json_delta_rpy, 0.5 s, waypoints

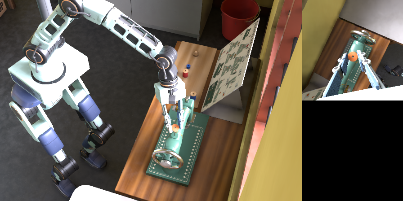R 637 99 277, 30 -17 -94, -48 -88 1, 31. Base. Camera 1134 -585 1547, -40 45 -80, 76 65 -2

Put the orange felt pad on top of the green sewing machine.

{"arm": {"position": {"x": -0.3, "y": -0.3, "z": -7.7}, "rotation": {"roll": 0.0, "pitch": -0.1, "yaw": 0.0}, "grip": 0.15}, "base": {"forward": 0.1, "left": -0.1, "turn_left": 0.0}}
